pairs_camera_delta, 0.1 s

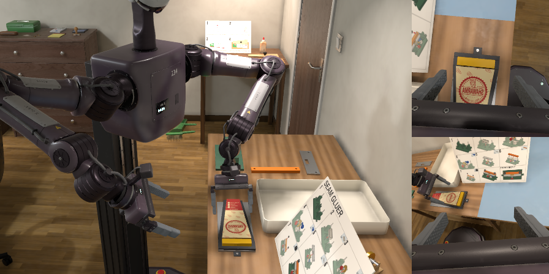R -89 180 975, 67 41 62, 27 64 -72, 110. L 90 247 1385, 4 100 3, -100 4 1, 110. Base. Camera 1740, 1 -90 -44

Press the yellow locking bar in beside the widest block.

R: position x=+0 y=+0 z=+0 | L: position x=-13 y=-38 z=+12 rotation rx=+1.4 ry=+0.5 rz=-2.1 | base forward=+0 left=+0 turn_left=+0.0
